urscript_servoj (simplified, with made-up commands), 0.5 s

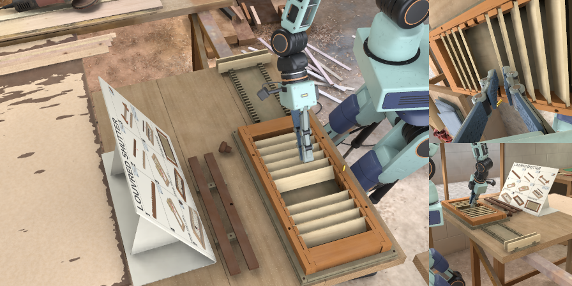R joints -19 27 2 136 72 35 -60, 299 266 81, -13 54 -83, 20 -80 -56, 12. Torso joints 338. Camera 548 1135 1056, -2 -69 -73, -100 5 -2
servoj([-0.3230, 0.4712, 0.0368, 2.3792, 1.2507, 0.6078, -1.0523])
rq_move(233)
set_torso([0.338])

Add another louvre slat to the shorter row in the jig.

servoj([-0.2705, 0.3866, -0.2053, 2.3852, 0.8915, 0.6567, -0.9626])
